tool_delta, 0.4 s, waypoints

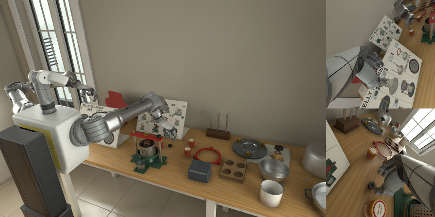R -8 916 1430, 0 100 0, 84 0 -55, 45, tips 14 20 134, 26 81 135, 7 81 135, -11 43 71. L -601 652 1601, 0 100 0, -91 0 -42, 42, tips 14 -22 134, 25 -80 135, 7 -80 135, -11 -43 71. Base. Camera 995, -3 43 90, 100 6 0

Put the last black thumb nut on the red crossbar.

R497500522500500534499t500500500i500500500r500500500 L500500500500500500499t500501500m500500500r500499500 B500500500
